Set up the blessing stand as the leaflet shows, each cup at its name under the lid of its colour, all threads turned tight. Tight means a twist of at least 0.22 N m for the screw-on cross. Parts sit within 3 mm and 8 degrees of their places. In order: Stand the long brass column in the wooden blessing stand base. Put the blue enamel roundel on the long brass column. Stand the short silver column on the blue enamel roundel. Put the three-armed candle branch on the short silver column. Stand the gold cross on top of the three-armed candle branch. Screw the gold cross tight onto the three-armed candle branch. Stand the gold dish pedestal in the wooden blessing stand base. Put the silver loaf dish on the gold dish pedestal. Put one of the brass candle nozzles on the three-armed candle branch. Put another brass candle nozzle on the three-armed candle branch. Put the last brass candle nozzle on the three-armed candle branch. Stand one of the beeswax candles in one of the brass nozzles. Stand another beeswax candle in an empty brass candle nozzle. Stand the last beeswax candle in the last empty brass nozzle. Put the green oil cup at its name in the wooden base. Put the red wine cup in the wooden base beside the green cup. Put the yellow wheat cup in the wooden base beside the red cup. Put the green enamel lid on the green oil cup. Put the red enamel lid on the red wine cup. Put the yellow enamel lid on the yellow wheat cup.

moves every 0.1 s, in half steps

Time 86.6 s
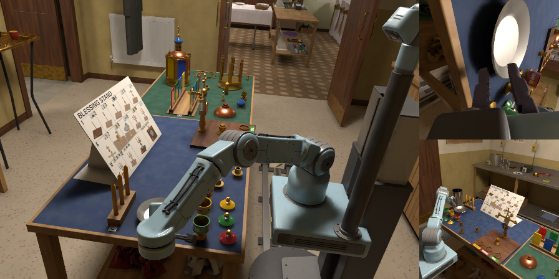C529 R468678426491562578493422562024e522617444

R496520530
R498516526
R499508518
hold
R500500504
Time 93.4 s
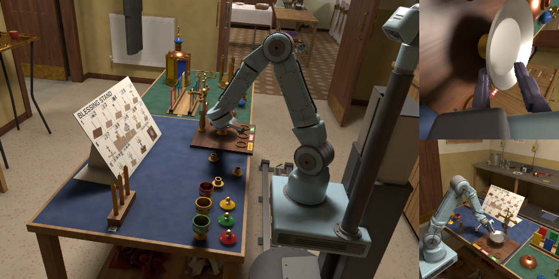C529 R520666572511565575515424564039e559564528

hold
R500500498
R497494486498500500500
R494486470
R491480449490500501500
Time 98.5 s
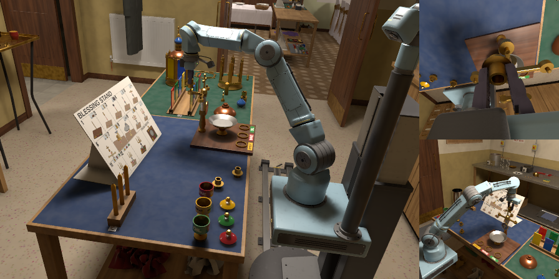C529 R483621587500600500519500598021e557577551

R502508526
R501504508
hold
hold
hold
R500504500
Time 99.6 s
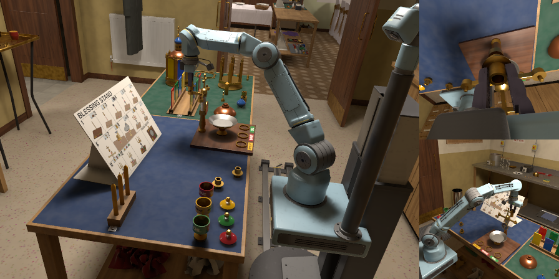C529 R483625591501600500518500598021e555579553

R500510500
R500512500
R500510500
hold
hold
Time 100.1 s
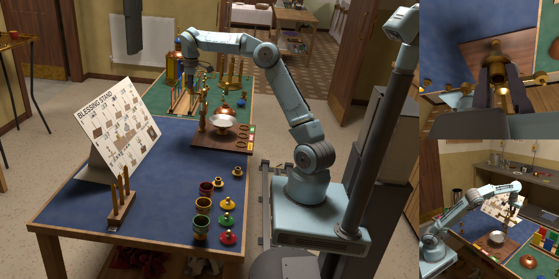C529 R483627590501600500518500598021e556580555

R500502500500500500517
hold
hold
hold
hold
hold
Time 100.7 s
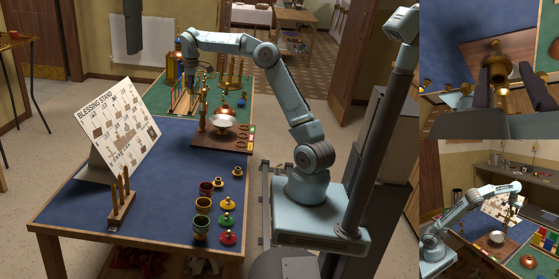C529 R483628590501600500518500598039e556580555

R500490498
R498474494
R497460480
R497454460
R504462432
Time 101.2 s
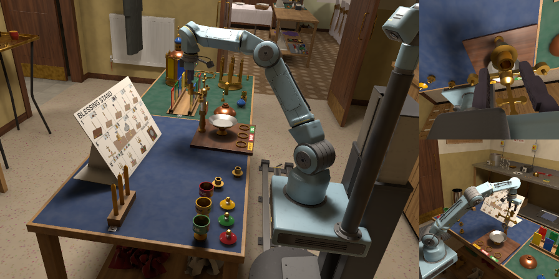C529 R483620586501600500518499598039e556577551

R514478403500500498500
R529502390500500496500
R541526394498498494500e551454455
R551546401499498492500e551462459
R554556407499500492500
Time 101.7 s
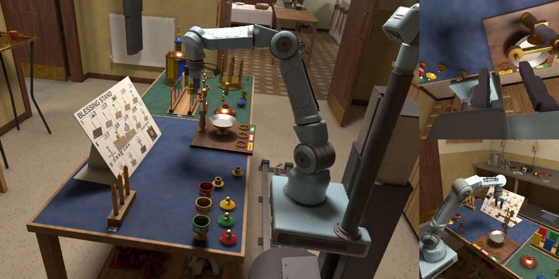C529 R490621561504600500518499598039e568564538

R558564410499500492500
R560566418497498492500
R561570420497498490500
R559570422499498490500
R557572422499498492500
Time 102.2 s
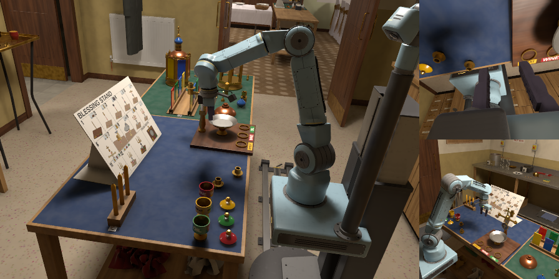C529 R508642535513599498517500599039e576558527

R559572424499498492500
R559572424499498492500
R559572422498500494500e495498490
R557568426498500494500
R555566427
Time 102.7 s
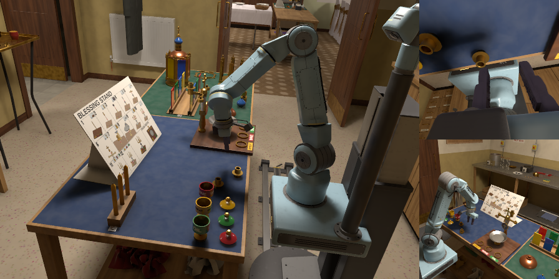C529 R524662514519598497516500599039e575557522

R544552439
R533538454
R518522473
R507510490
R502502498
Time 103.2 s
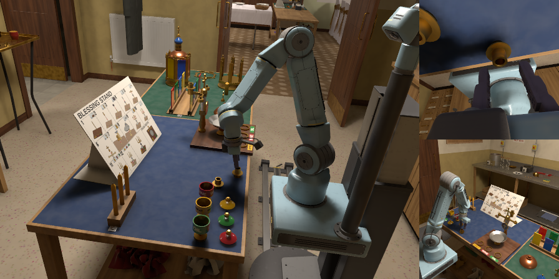C529 R532671503520598497516500599039e571558521

hold
hold
R502518500500500498500
R506536500
R508538505
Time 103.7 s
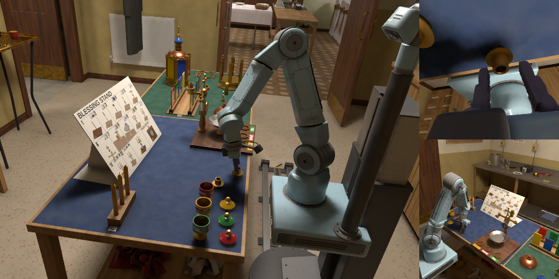C529 R533676503521598497516500599039e567559523

R510530507
R506518504
hold
hold
hold
R500500500500500500474
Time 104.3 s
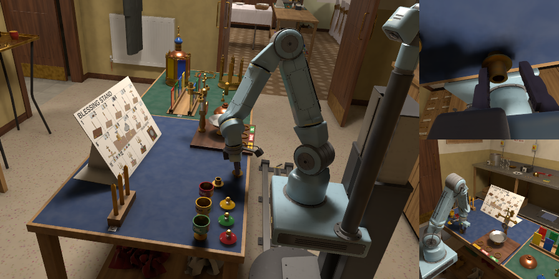C529 R534679504521598497516500599039e564561524

hold
hold
hold
hold
hold
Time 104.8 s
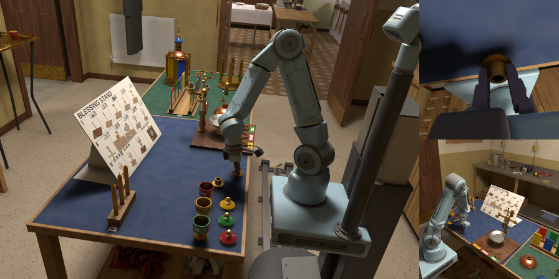C529 R534679504521598497516500599021e564561524

R498496502
R495484510
R491468521500498500500
R487450547500492500500
R481438571500488502500e556484502
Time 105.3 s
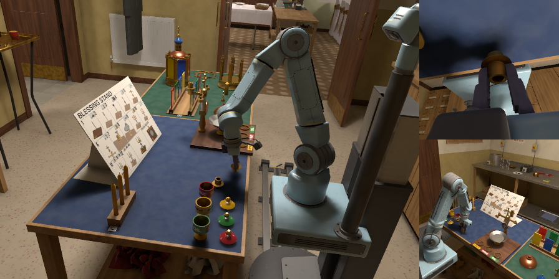C529 R532672509521598497513500599021e571558523

R484428589500484502500
R488424597500480500500
R489424600500478500500
R491426602500478500500
R493428604500476500500
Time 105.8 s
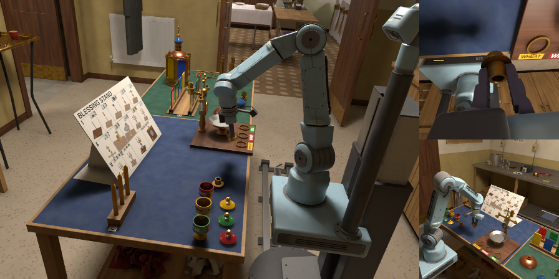C529 R528652535520598500495501600021e584555521

R493428606500474500500
R493430604500474500500
R491432604502474500500
R489434608502474500500e503512546
R485436609500474500500
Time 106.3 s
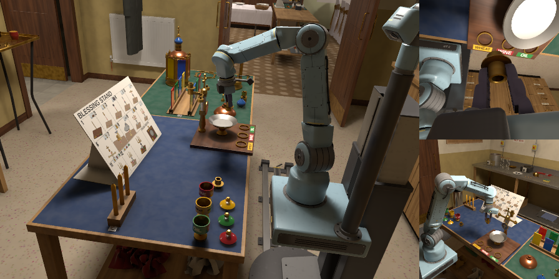C529 R526633564519598506471500596021e586556528

R481442607500476500500
R475446609502476498500
R465454610502476498500
R453466609500478498500
R439486598500482498500
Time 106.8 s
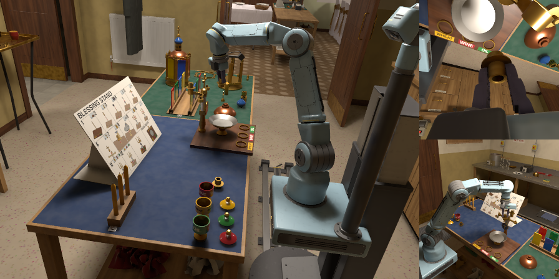C529 R518619594518598510451500587021e578565546

R431504578502484500500
R434516552502488500500
R452520527
R473512510
R490506503500498500500
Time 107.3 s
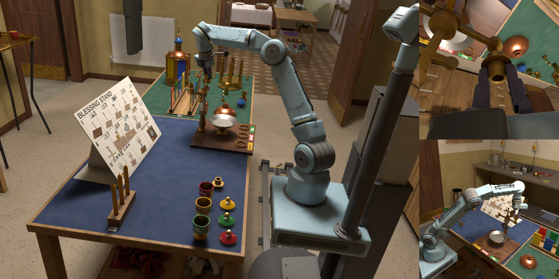C529 R504622607518598512444500583021e564577556

hold
R498500498
hold
hold
R500502500e504504506
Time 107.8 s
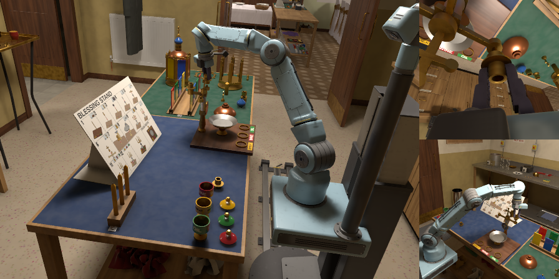C529 R504622607518598512443500582021e564577556

R500506500502500498500
R500510502
R500512500
R500512500
R500510500
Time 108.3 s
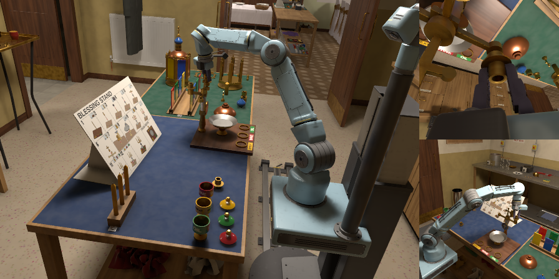C529 R504625607519597513443500582021e564578557

R500510500
R500512500
R500512500
hold
hold
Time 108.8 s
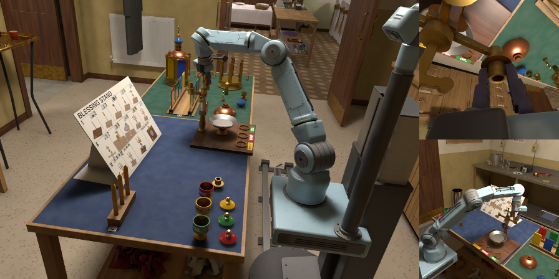C529 R504627607519597513443500582021e565578558

hold
R500502500500500500518
hold
hold
hold
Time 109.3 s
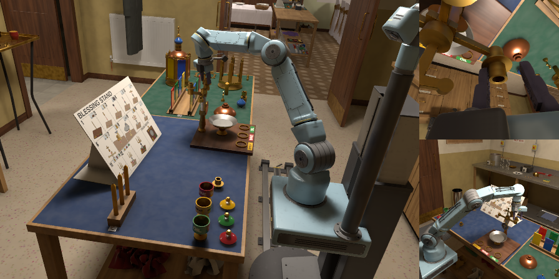C529 R504627607519597513443500582039e565578558

R498490498
R499474492
R507462482
R526456476
R543462457498500502500
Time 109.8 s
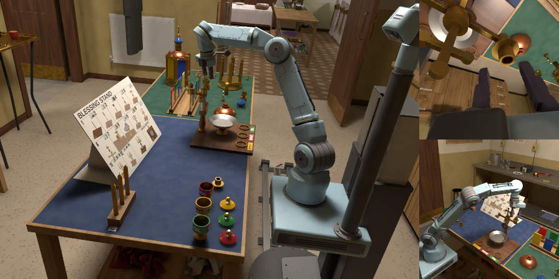C529 R507619602518597513443500582039e567574554

R559472430
R558490408498500504500e576440435
R547508395496500504500e567446428
R531524392496500504500e549456425
R519534387496500504500e535464424
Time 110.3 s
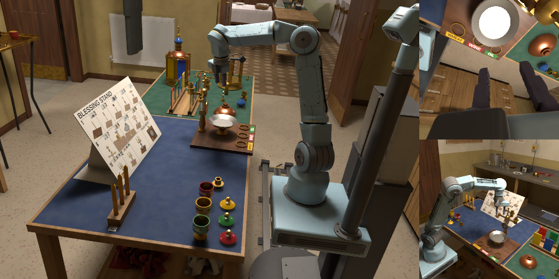C529 R520620576514598510443500582039e584559536

R513542387496498506500e527470426
R509546390496498506500e519476431
R505550392496500506500
R499554392496500506500
R495554391496500506500
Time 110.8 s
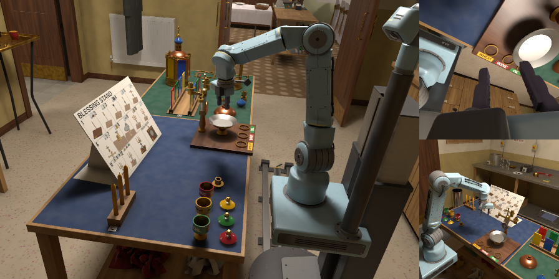C529 R521634546509599507442500582039e588553518

R495556395496500506500
R493558395496498506500
R493560395496498506500
R491560399496500504500
R491562399496500504500e468510526
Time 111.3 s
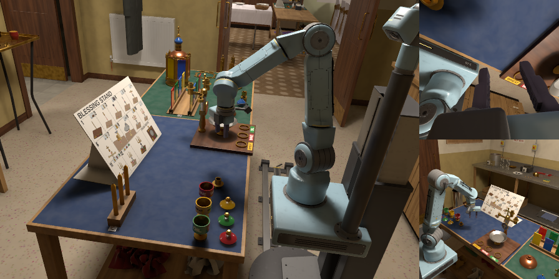C529 R519650517505600503442500581039e585553513

R488562401496500506500e458512529
R488562401498500506500e444516524
R488564401498498504500
R492560413496500504500
R495552426
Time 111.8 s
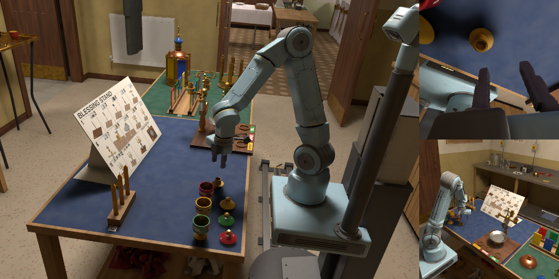C529 R517667491501600500441501581039e569558519

R498538444498500502500
R500522466500500502500
R501508488500500502500
R500502498
hold
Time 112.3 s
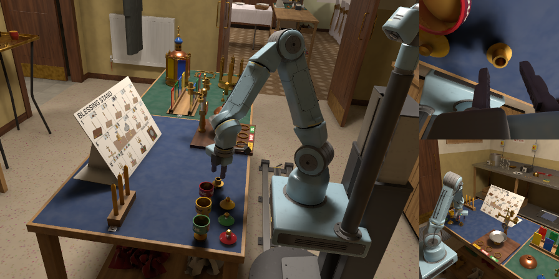C529 R517671485500600500441500581039e562560517

hold
R498518502
R498536502
R496538504
R496530506
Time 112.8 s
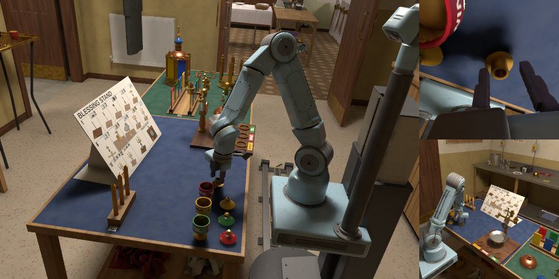C529 R516678485500600499441501581039e557563517

R498518504
hold
hold
R500500502
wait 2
R500500500500500500474
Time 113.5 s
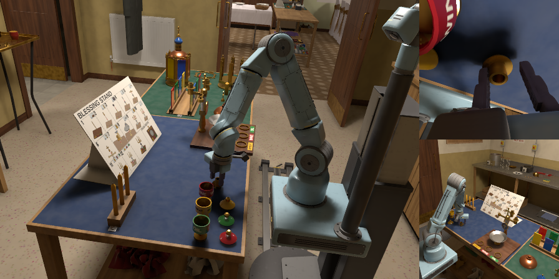C529 R516679486500600499441500581039e555564518

hold
hold
hold
hold
hold
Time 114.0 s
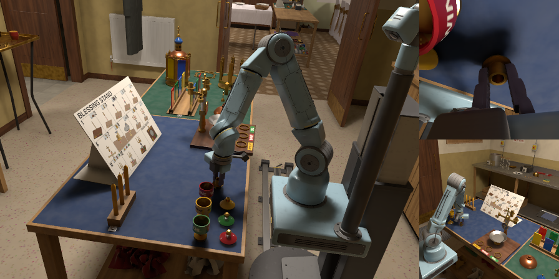C529 R516679486500600499441501581022e555564518

hold
hold
R500490502
R498472504
R495452518
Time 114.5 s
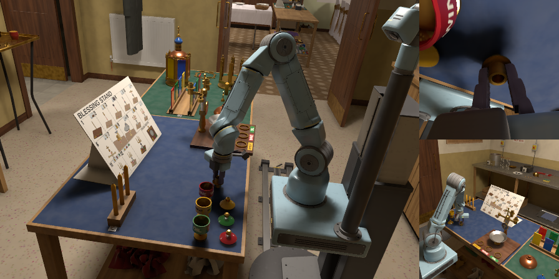C529 R516677486500600499441500581021e557562518

R491436540
R486424561e569476517
R483422575e567480514
R480426585500502500500e560484508
R480430587e548490505
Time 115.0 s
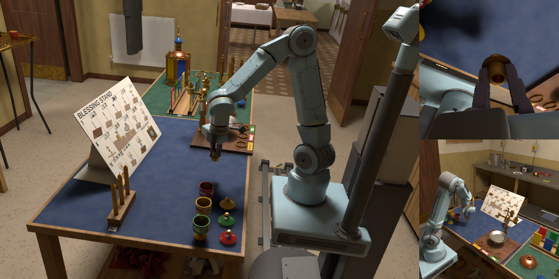C529 R512657503499600500442500581021e575557521

R480430591
R480434593
R478434595500502498500
R477436599
R478440597
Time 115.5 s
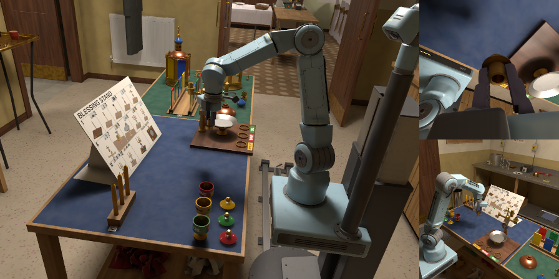C529 R506638529500600500443500582021e581556524

R478442597
R477446599
R477446603500502500500e486522553
R477452601e482524557
R478462597e476526553
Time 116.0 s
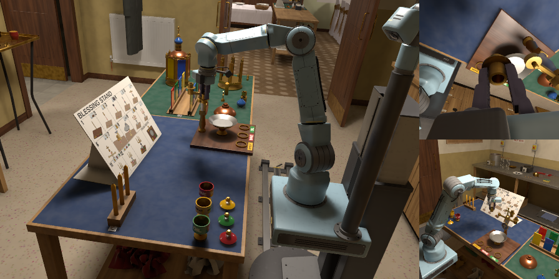C529 R500624557500600500443501582021e578561537

R481480579e477526543
R486500555
R492510530
hold
hold
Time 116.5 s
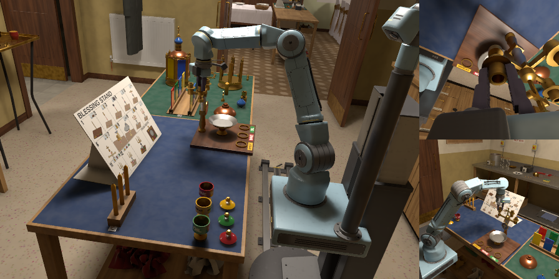C529 R497622570501600500443500582021e574566544

hold
hold
hold
R500504500
R500508502
R500510502
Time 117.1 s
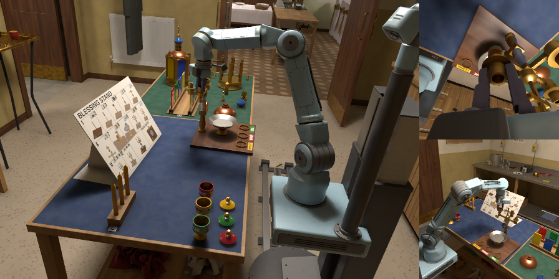C529 R497624570501600500443500582021e574566545

R500510500
R500510500
R500512500
R500512500
R500510500
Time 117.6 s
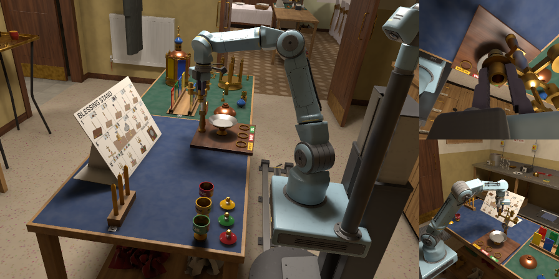C529 R497627570501600500443500582021e574566545

R500508500
hold
hold
R500502500500500500513
hold
hold
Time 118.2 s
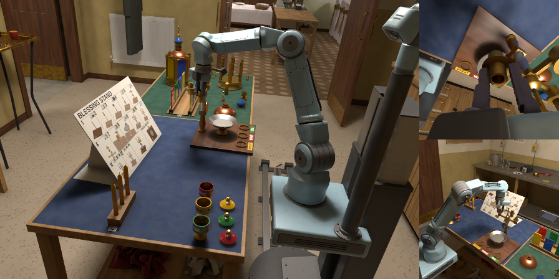C529 R497628570500600500443500582031e574566545

hold
R500490498
R502474494
R501456484500502500500
R492444471500506502500
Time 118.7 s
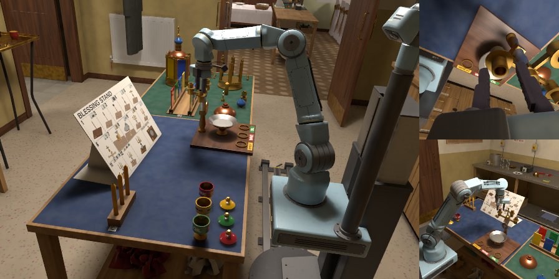C529 R497624569500600500443500582034e574565543

R477448448500508502500
R459468417500512502500
R448488400502516504500e474496472
R445498394502518506500
R445506392500520506500
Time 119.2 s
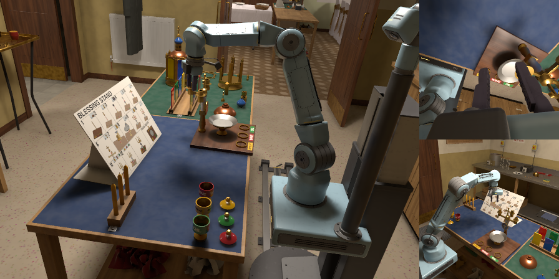C529 R486615547497600501455497589034e569563535

R443512388500522506500
R445516392500524506500
R445518396499524508500
R443520392497524508500e449516477
R443522392497524508500
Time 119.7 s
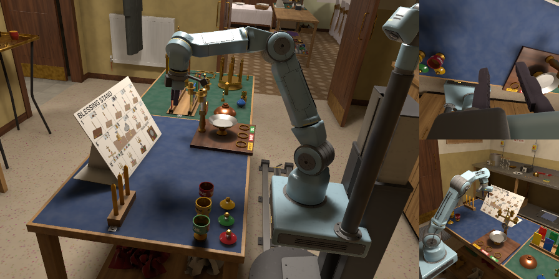C529 R471619516491600502476496597034e556565527

R445526398497524508500
R445528394497524508500
R445530396497524508500
R445532398497522508500
R445534398497520508500e435540452
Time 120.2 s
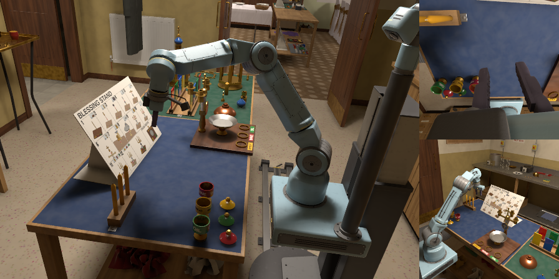C529 R455627488484599503498497600034e540572515

R445540396498520506500e433546447
R446546404498518506500
R452548413498516506500
R460546433498512504500
R473542458498508504500
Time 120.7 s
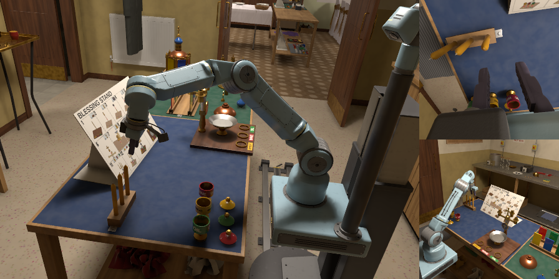C529 R442639464480598504513499599034e524585500

R485530479
R494512494500502502500
hold
R500500502500500500500
hold
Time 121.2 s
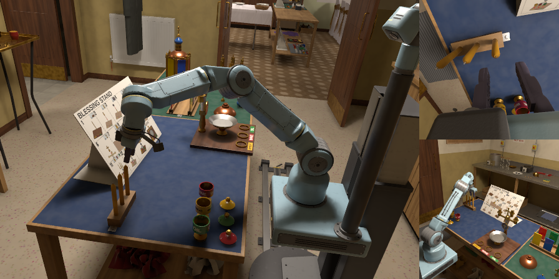C529 R440643461479598504516500599034e522587498

R500508500500500500495
R496520500
R492536501
R490552503
R490556505
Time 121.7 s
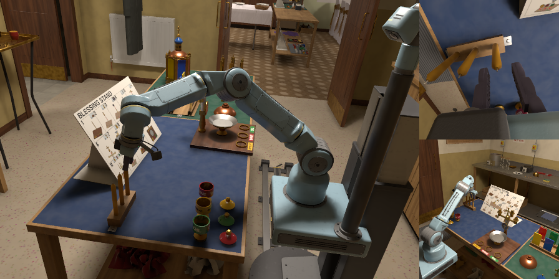C529 R438652461479598504516500599029e520589499

R488556503e479528511
R490548503
R493534508
R498516506
R500508502
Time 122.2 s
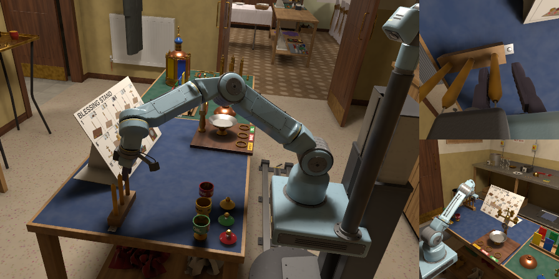C529 R436661463479598504515500599029e517594501

hold
R500500500
hold
R500500500500500500477
R500500500
hold
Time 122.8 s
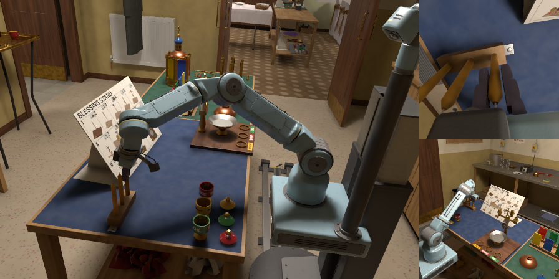C529 R436662463479598504515500599016e516595501

hold
hold
hold
R500488500
R500468500
